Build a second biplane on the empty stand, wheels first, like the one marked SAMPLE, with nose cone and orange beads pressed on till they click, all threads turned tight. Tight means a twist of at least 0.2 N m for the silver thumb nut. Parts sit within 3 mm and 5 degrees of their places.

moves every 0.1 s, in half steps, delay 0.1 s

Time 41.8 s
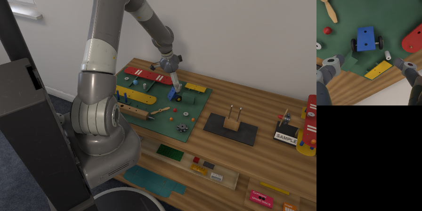C542 R520689509524597507481498598103t500436676i530624657m500562678r470624657e464552446

R502512494502486494500
R502514494502488494500
R504516496502490494500
R502516498500492496500
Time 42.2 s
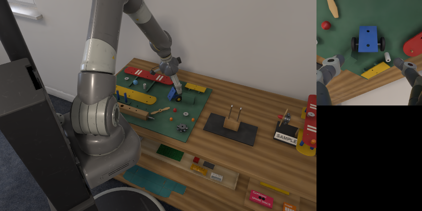C542 R520692508528595511471498596103t500436676i530624657m500562678r470624657e463552446

R502512498500496498500
R500508498500498498500
hold
hold
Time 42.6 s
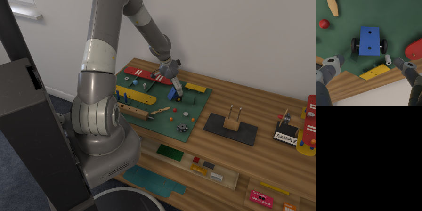C542 R521695507530595512467498594103t500436676i530624657m500562678r470624657e463554448

hold
R500498500
R500496502
R500502502
R500510500
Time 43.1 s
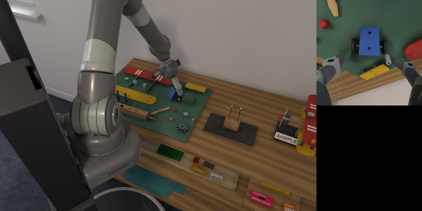C542 R521695508530595512467499594103t500436676i530624657m500562678r470624657e462554448

R500522500
R500532500
R500540500
R500540502502500500500
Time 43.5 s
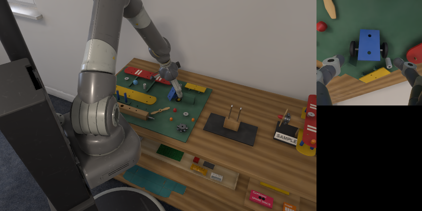C542 R521699508530595512467499594103t500436676i530624657m500562678r470624657e463557450

R500534500
R500526498
R500516498
R500508500
